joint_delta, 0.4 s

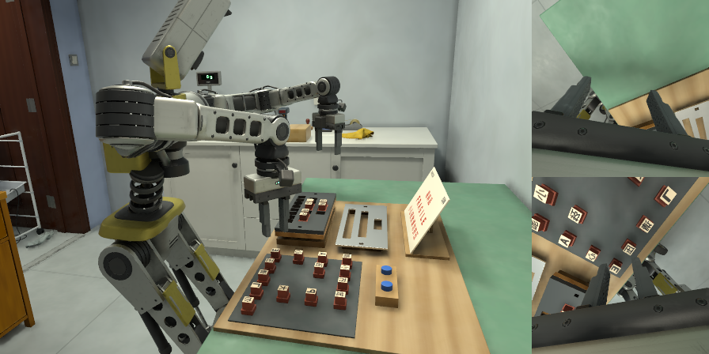R joints 120 62 -123 123 -82 77 105, 366 -254 109, 0 1 -100, -76 -66 -1, 32. L joints 86 60 -75 96 89 -102 80, 455 324 153, 0 0 -100, 70 -71 0, 80. Torso joints 377. Base. Camera 505 -1027 448, -19 94 -28, 98 18 -5

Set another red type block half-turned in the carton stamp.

R490676503491435562746500 L500500500500500500500500 B500500500
